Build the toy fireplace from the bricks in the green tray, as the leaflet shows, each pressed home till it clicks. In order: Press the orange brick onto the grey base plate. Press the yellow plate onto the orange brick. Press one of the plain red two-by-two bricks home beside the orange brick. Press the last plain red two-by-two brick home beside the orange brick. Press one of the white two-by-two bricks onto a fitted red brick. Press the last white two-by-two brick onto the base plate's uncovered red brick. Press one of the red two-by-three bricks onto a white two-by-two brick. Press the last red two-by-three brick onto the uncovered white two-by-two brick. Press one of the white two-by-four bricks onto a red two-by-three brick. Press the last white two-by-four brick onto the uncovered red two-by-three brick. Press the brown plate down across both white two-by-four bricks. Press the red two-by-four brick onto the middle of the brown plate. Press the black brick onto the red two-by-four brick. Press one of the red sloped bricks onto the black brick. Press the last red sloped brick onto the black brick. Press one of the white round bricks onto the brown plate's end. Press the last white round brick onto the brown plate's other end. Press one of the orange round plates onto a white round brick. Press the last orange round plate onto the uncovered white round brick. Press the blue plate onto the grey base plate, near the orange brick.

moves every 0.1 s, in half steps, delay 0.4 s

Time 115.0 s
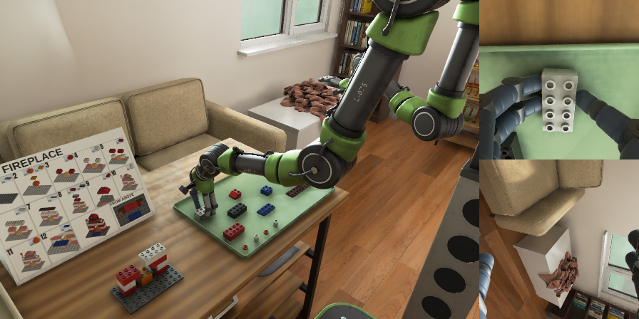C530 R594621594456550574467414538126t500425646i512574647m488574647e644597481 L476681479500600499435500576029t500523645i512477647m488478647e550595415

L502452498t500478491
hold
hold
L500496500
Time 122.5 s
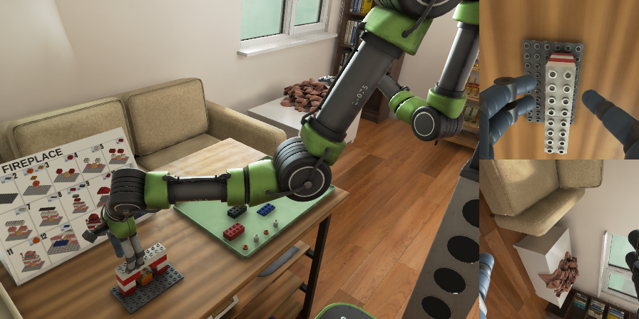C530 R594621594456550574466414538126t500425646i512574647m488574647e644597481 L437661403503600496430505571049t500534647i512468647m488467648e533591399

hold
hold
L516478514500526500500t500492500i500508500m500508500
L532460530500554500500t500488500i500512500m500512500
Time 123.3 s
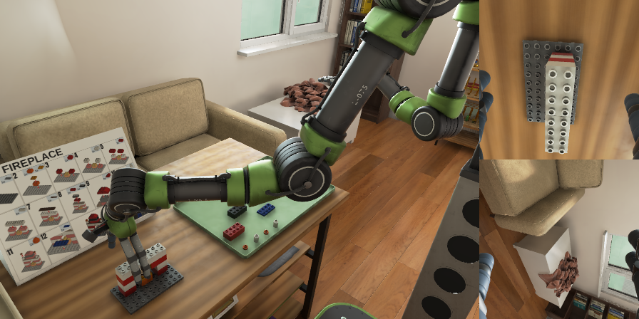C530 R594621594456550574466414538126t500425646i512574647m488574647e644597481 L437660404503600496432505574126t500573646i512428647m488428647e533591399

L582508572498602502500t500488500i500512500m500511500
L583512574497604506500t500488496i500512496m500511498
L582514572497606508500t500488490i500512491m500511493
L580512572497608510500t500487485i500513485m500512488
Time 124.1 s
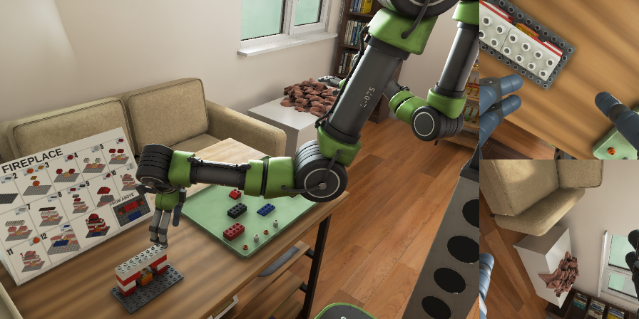C530 R594621594456550574466414538126t500425646i512574647m488574647e644597481 L459657424494600493527509596070t500544643i512458645m488455646e544595404

L580512570495612523500t500492497i500506498m500506498
L578512570495612523500t500499500i500501500m500501500
L578512568495612521500t500493498i500506499m500506499
L578512568492614517500t500500502i500501501m500502501
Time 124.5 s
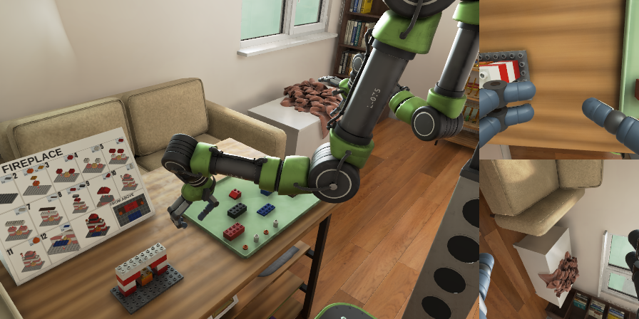C530 R594621594456550574466414538126t500425646i512574647m488574647e644597481 L474659438480598499583518553038t500527630i512473631m488472631e553596405

L578512566490614514500t500497499i500503499m500503499
L576512568487612512500t500502502i500499501m500500501
L576512568485612508500t500502501
L576512568482612504500
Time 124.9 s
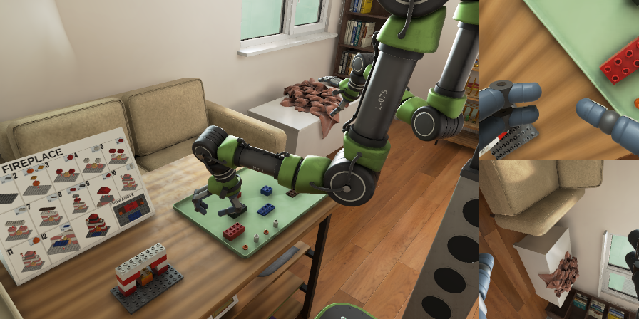C530 R594621594456550574466414538126t500425646i512574647m488574647e644597481 L485661449470595511595530499030t500523628i512477630m488475630e562597404

L576510570480612503500
L576510570478612501500
L576510570478612501500
L574510571478612501500
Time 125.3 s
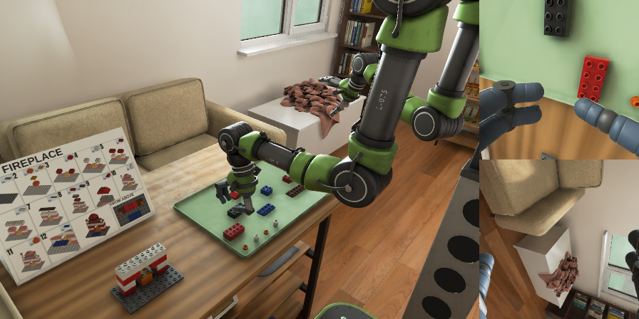C530 R594621594456550574466414538126t500425646i512574647m488574647e644597481 L500664463476594525565535432027t500522629i512478630m488478630e565597403

L576512570478612503500
L576510572480612503500
L576510572482612504500
L576510572484612504500
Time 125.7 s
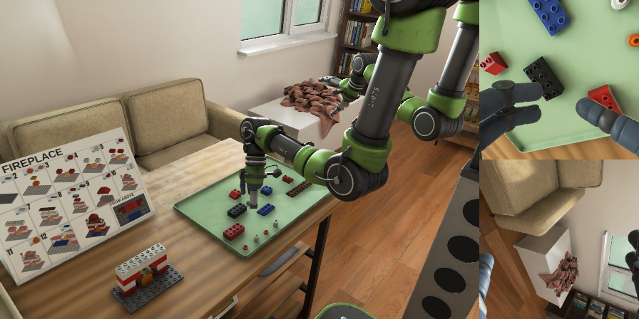C530 R594621594456550574466414538126t500425646i512574647m488574647e644597481 L513666476491597524507524403029t500523629i512478630m488477631e563597407

L576512572487612506500
L578512570489610506500
L578510570493610505500
L578510570495608505500
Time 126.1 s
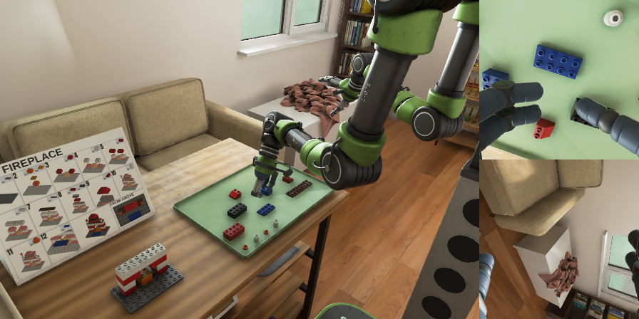C530 R594621594456550574466414538126t500425646i512574647m488574647e644597481 L525668487501599514451513414029t500523629i512478630m488477631e563596415

L576510570497604505500
L576512570499598504500
L576514568501594504500
L574516567504588501500
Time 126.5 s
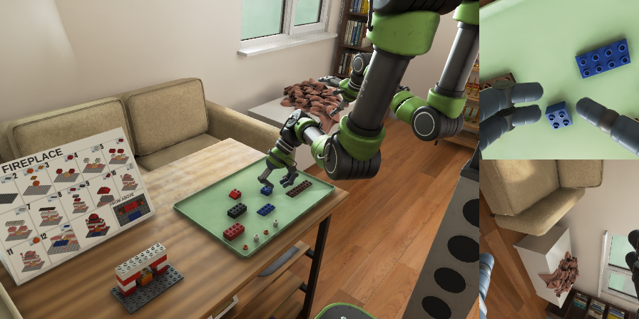C530 R594621594456550574467414538126t500425646i512574647m488574647e644597481 L539670501504600503405505470029t500523629i512478630m488477631e565595421

L564524556504580501500
L548528544504570499500
L530522524504546499500
hold
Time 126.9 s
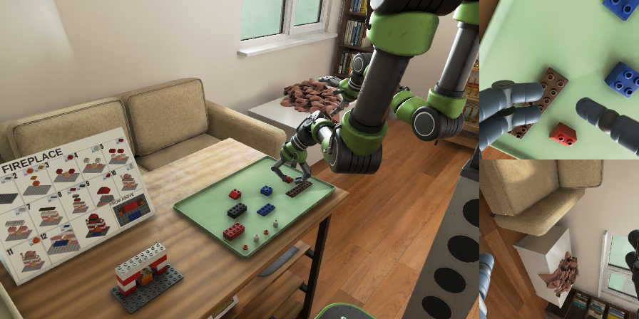C530 R594621594456550574467414538126t500425646i512574647m488574647e644597481 L552672513501600498404502529029t500523629i512478630m488477631e568594426

L504504499
hold
L500500498500500500500
hold
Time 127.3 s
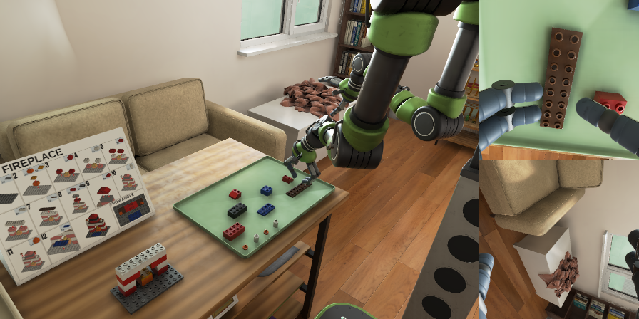C530 R594621594456550574467414538126t500425646i512574647m488574647e644597481 L562677522499600499425500566029t500523629i512478630m488477631e569593429

hold
hold
hold
hold
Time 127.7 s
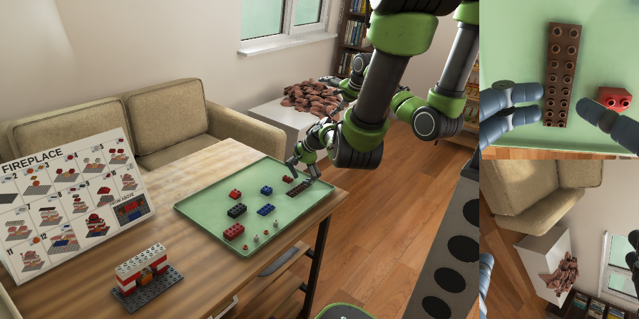C530 R594621594456550574467414538126t500425646i512574647m488574647e644597481 L562677522500600500427500568029t500523629i512478630m488477631e569593429

L497498496
hold
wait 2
L499530496
L499556496
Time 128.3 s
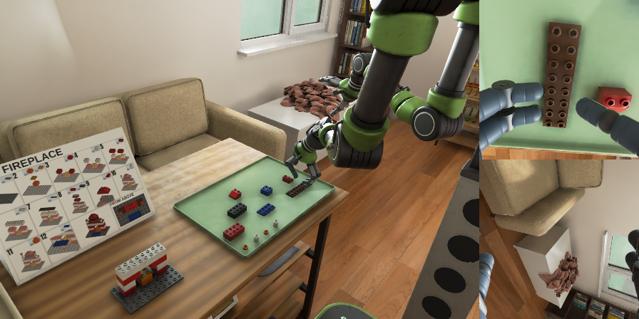C530 R594621594456550574467414538126t500425646i512574647m488574647e644597481 L562677522500600499427500568029t500523629i512478630m488477631e569593429

L499558496
L500536498
hold
hold
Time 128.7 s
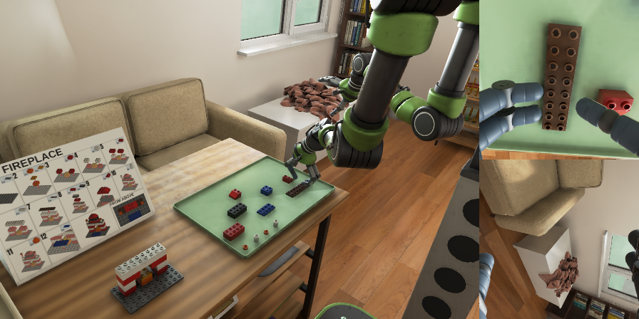C530 R594621594456550574467414538126t500425646i512574647m488574647e644597481 L562680522500600499427500568029t500523629i512478630m488477631e569593429

hold
Lt500496500i500504500m500504500
Lt500495500i500505500m500505500
Lt500498500i500502500m500505500
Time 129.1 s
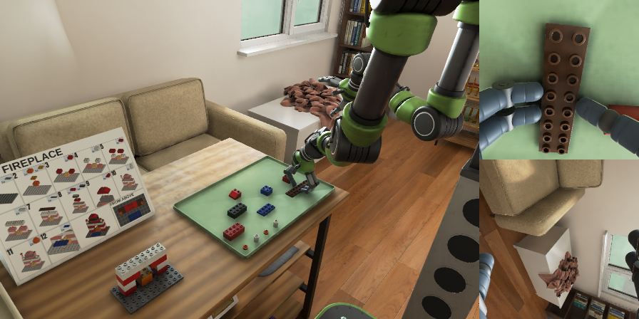C530 R594621594456550574467414538126t500425646i512574647m488574647e644597481 L562686522500600499427500568029t500523629i512478630m488477631e569592433

Lt500499499i500501499m500501499
Lt500497497i500502498m500502498
Lt500497498i500502499
Lt500496499i500503500m500503499
Li500503500
hold
L499498496
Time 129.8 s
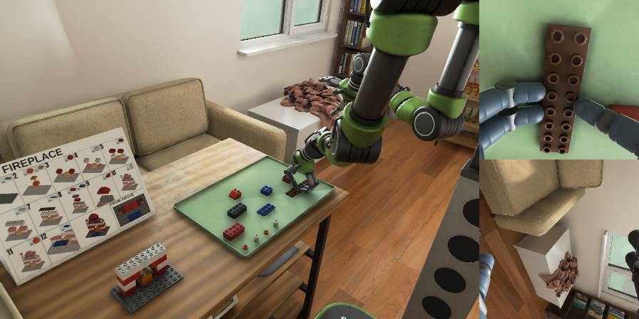C530 R594621594456550574467414538126t500425646i512574647m488574647e644597481 L562686522500600499427500568023t500520628i512480630m488480630e570592433

hold
L500496498t500498499i500503499m500503499
hold
L500494498t500497499i500503499m500503499
L500492498
L502486498
L502480498
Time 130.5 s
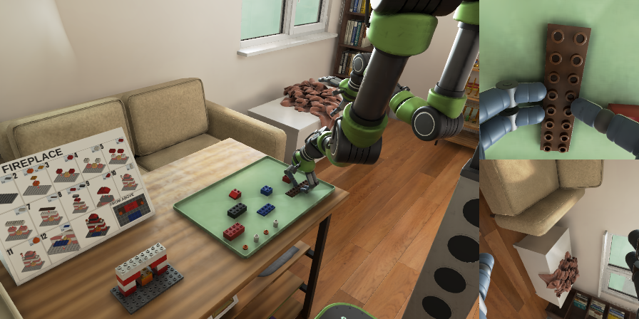C530 R594621594456550574467414538126t500425646i512574647m488574647e644597481 L562686522500600499427500568021t500519628i512481631m488480630e569592432

L500470498
L499464496
L499470496
hold
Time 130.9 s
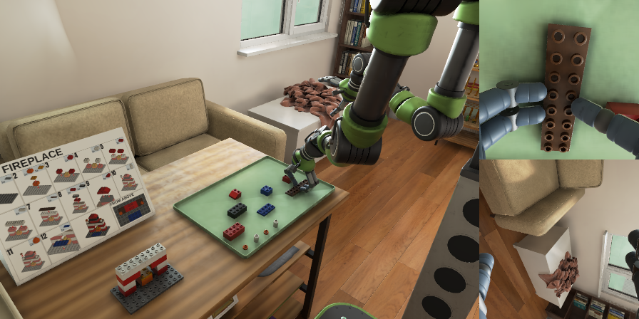C530 R594621594456550574467414538126t500425646i512574647m488574647e644597481 L562685522500600499427500568021t500519629i512481631m488481630e569592432

hold
hold
hold
L479484483496472499500
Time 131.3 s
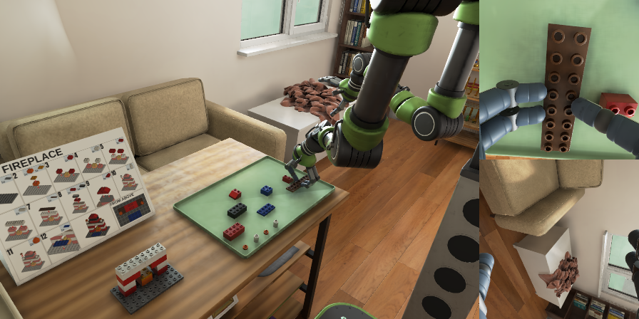C530 R594621594456550574467414538126t500425646i512574647m488574647e644597481 L562680522500600499427500568021t500519629i512481631m488481630e569593429

L459470465494442497500
L442466447491418495500
L435474434489408493500
L430480429491400493500
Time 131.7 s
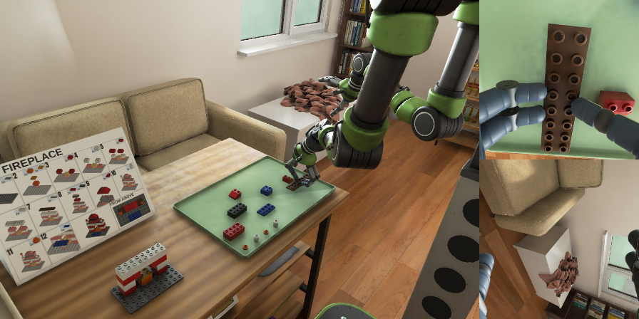C530 R594621594456550574467414538126t500425646i512574647m488574647e644597481 L562679522500600499427500568021t500519629i512481631m488481630e569593429

L428484429493396493500
L426486429495390493500
L426488429497388492500
L426488427499386494500
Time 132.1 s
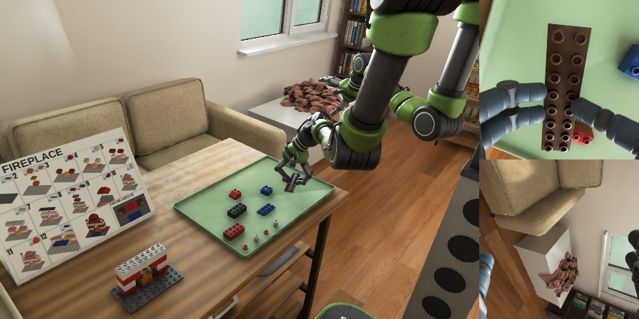C530 R594621594456550574467414538126t500425646i512574647m488574647e644597481 L552674513505600495404506527021t500519629i512481631m488481630e567594428

L426490427499386496500
L428490427504386497500
L430488427506386499500
L430488427510386503500
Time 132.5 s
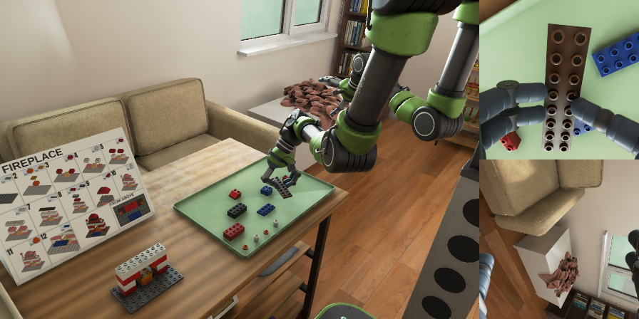C530 R594621594456550574467414538126t500425646i512574647m488574647e644597481 L540672501512599499407511464020t500519629i512481630m488481630e564594426

L431490427513386506500
L432490429515388508500
L430490431518390512500
L432490431518390514500
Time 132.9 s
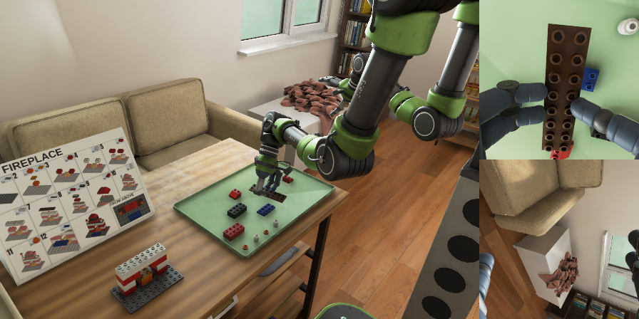C530 R594621594456550574467414538126t500425646i512574647m488574647e644597481 L528670489511599511451515414020t500519629i512481630m488481630e560595420

L434490430516388512500
L434488432512386511500
L433488434509386507500
L433488434505386505500
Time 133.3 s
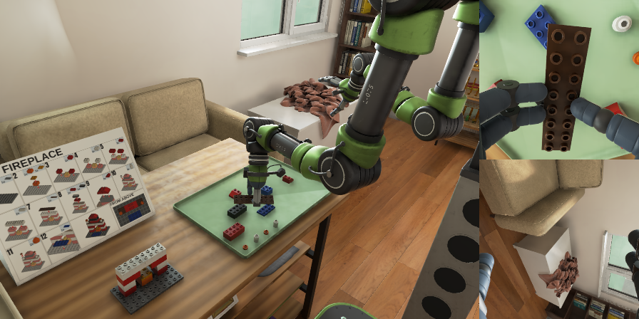C530 R594621594456550574467414538126t500425646i512574647m488574647e644597481 L515668478494597523513523404020t500519629i512481630m488481630e561597411

L431488437500386502500
L431488437497386496500
L429488435497388492500
L430488433498388488500
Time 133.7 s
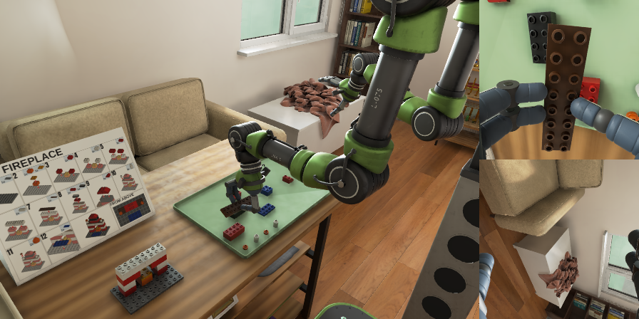C530 R594621594456550574467414538126t500425646i512574647m488574647e644597481 L503667466474595519569532434020t500519629i512481630m488481630e564597405

L428488433498388488500
L428488431500388488500
L428486431505388489500
L428486431509388491500
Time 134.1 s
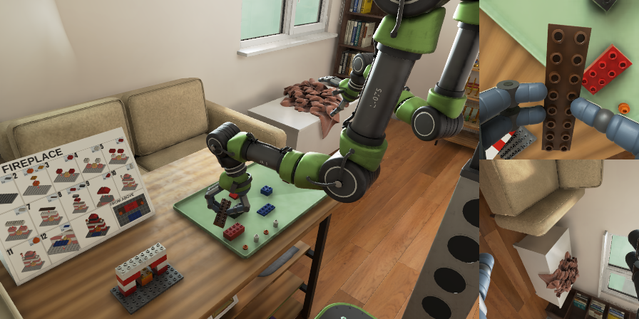C530 R594621594456550574467414538126t500425646i512574647m488574647e644597481 L491665455471596498595529492020t500519629i512481630m488481630e560597406

L428486431513388492500
L428488429516388496500
L428488429516388498500
L430488429516390500500
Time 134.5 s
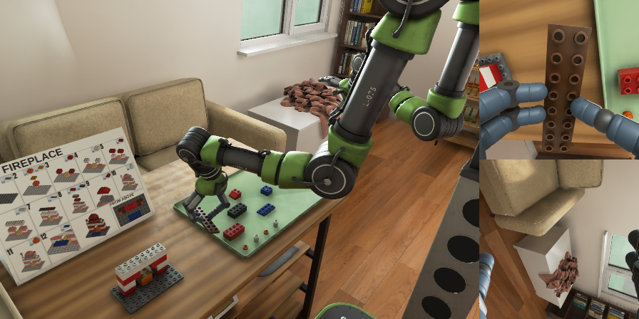C530 R594621594456550574466414538126t500425646i512574647m488574647e644597481 L478663443485597484581522554020t500519629i512481630m488481630e552596408

L430488429514392502500
L430490429515398504500
L430490431513402506500
L430494431512408511500
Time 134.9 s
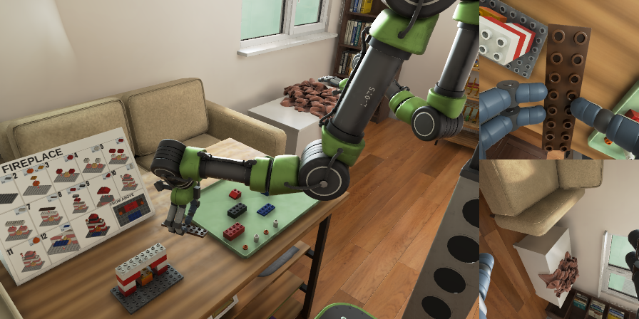C530 R594621594456550574466414538126t500425646i512574647m488574647e644597481 L466661432498599487530513594020t500519629i512481630m488481630e546595406

L433502434508414511500
L446516445506422511500
L460528459505432509500
L480526474503454508500
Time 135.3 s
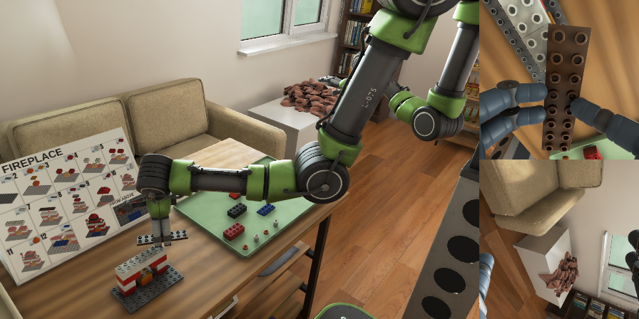C530 R594621594456550574466414538126t500425646i512574647m488574647e644597481 L454660420503600496470504595020t500519629i512481630m488481630e544594402

hold
hold
L502500500
hold
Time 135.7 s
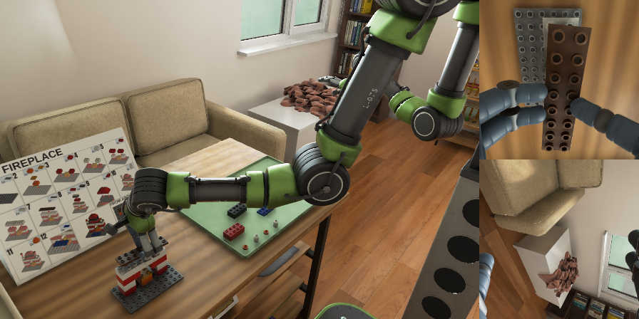C530 R594621594456550574466414538126t500425646i512574647m488574647e644597481 L444663411498600501431498572020t500519629i512481630m488481630e543594400

L502500500500500500500
L502500500502500500500
L502502500504502499500
L502504500
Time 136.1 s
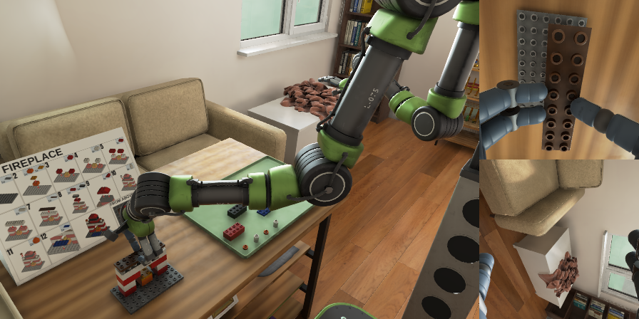C530 R594621594456550574466414538126t500425646i512574647m488574647e644597481 L444664410497600501427497568020t500519629i512481631m488481630e544594400

L502506500
L502506500
L502504500
L504506499
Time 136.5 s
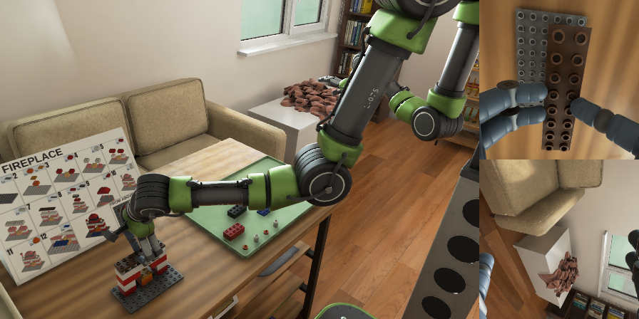C530 R594621594456550574466414538126t500425646i512574647m488574647e644597481 L444664410497600502427496568020t500519629i512481631m488481630e544594400

L504508499
L504512499
L504516499
L504518499
hold
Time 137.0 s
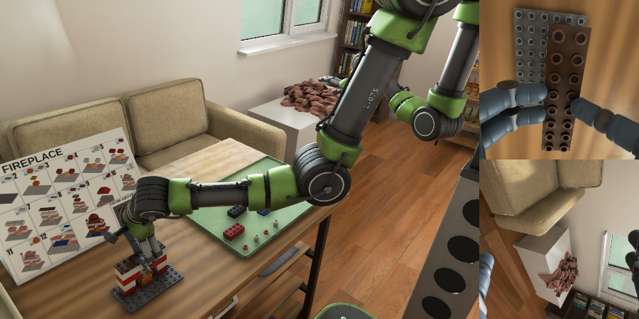C530 R594621594456550574466414538126t500425646i512574647m488574647e644597481 L444665410497600503427496569020t500519628i512481630m488481630e543594400

hold
hold
L504508497
L504502497
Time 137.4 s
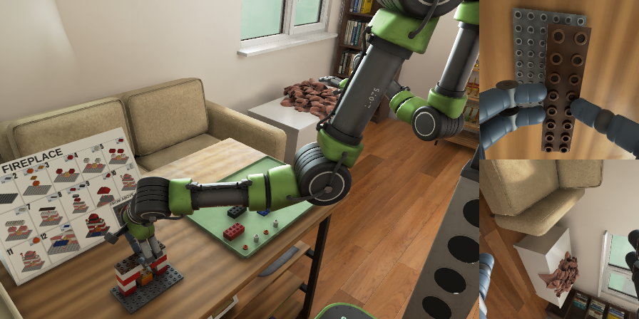C530 R594621594456550574467414538126t500425646i512574647m488574647e644597481 L444666410496600503427495569020t500518628i512481630m488481630e543594400

L504496497
L504492499
hold
hold
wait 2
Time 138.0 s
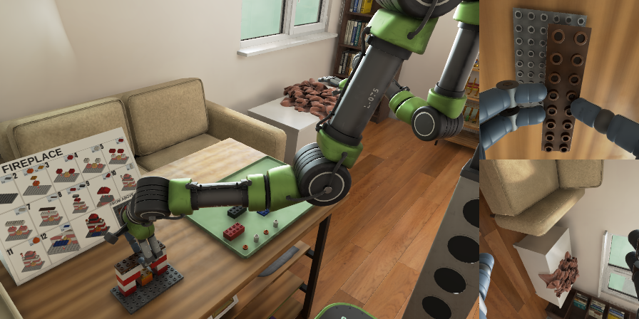C530 R594621594456550574466414538126t500425646i512574647m488574647e644597481 L444665410497600503427496569020t500519628i512481630m488481630e543594400

hold
hold
hold
hold
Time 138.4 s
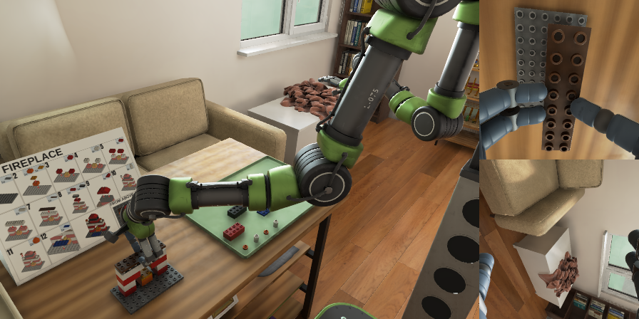C530 R594621594456550574466414538126t500425646i512574647m488574647e644597481 L444665410497600502427496569020t500519628i512481630m488481630e544594400

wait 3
L502500500
L502502500
L502504500
hold
L502504500
L504506499
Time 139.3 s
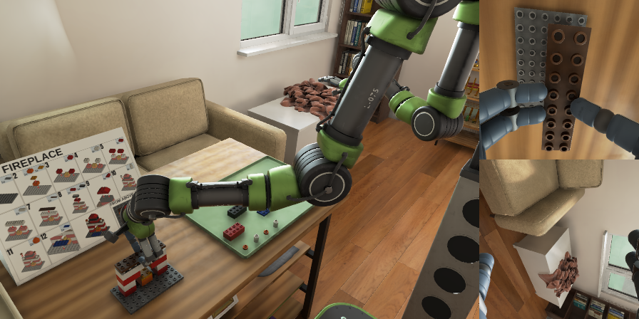C530 R594621594456550574466414538126t500425646i512574647m488574647e644597481 L444665410497600502427496569020t500519628i512481630m488481630e544594400

L504510499
L504514499
L504516499
hold
hold
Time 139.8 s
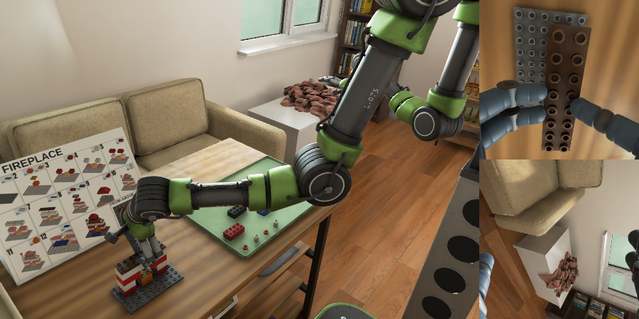C530 R594621594456550574466414538126t500425646i512574647m488574647e644597481 L444665410497600502427496569020t500518628i512481630m488481630e543594400

hold
L506520499
L506524497
L506530497
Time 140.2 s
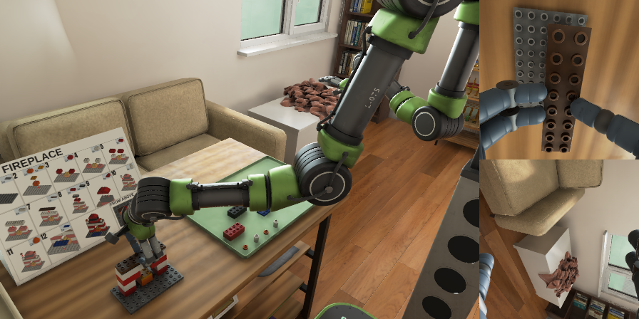C530 R594621594456550574467414538126t500425646i512574647m488574647e644597481 L444666410496600502427495569020t500518628i512481630m488481630e543594400

L506534497
L508538499
L508540497
L508536497
L510530497
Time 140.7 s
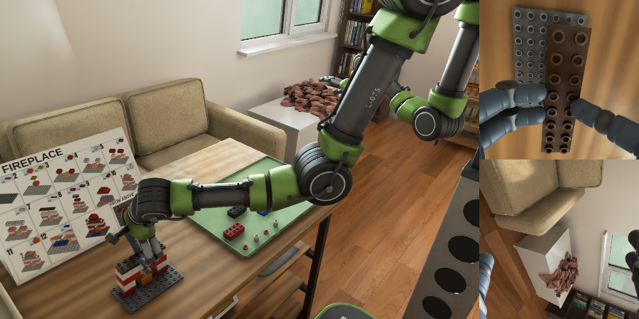C530 R595621594456550574467414538126t500425646i512574647m488574647e644597481 L444666410496600503427495569020t500518627i512481629m488481629e543594400

L508516497t500500501i500501500m500501500
L506498497t500501500i500499500m500499500
L504480497t500501500
L502468500
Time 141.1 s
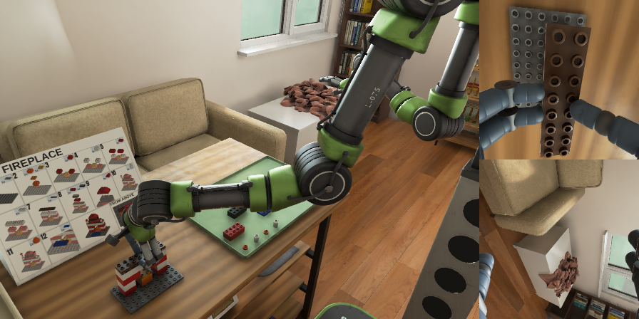C530 R595621594456550574467414538126t500425646i512574647m488574647e644597481 L444667410495600503427494569021t500518625i512480630m488480629e543594400

L488466514495500497500
L477480525493500495500t500501501i500499500m500499500
L477496523495500495500t500503503m500499501
L486510514i500499501m500499501
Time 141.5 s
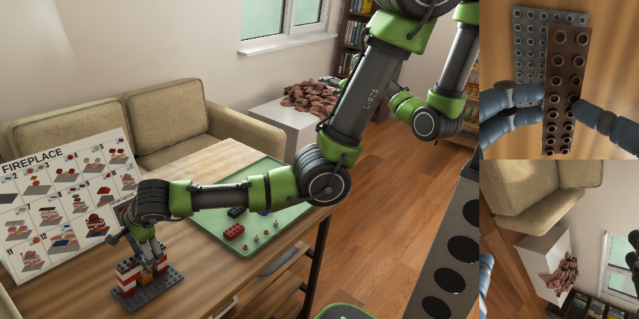C530 R594621594456550574466414538126t500425646i512574647m488574647e644598481 L444666410497600503427496569023t500519626i512479630m488479630e543595400

L497518505t500503503m500499501
L500518500
L504520499500500500500
L506524499i500499501
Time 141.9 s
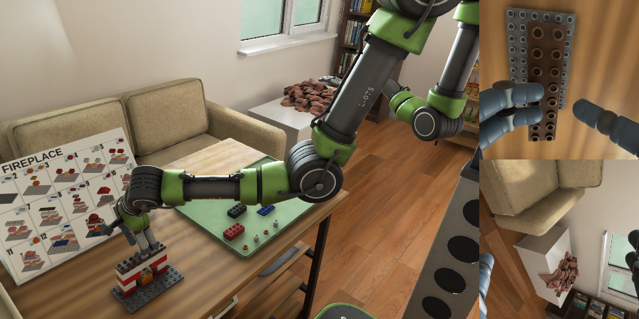C530 R594621594456550574467414538126t500425646i512574647m488574647e644597481 L441663413499600500427499569025t500520627i512479630m488479630e539593401

L506530499i500498502m500498502
L506534499m500497503
L506534499i500497504
Li500496505m500496505
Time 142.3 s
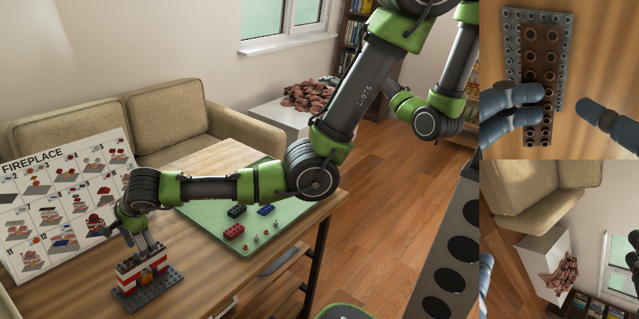C530 R594621594456550574467414538126t500425646i512574647m488574647e644597481 L440665414500600500427500568027t500523630i512479629m488479629e538593401

Lm500496506
Li500496506
Li500496506m500495507
Li500496507
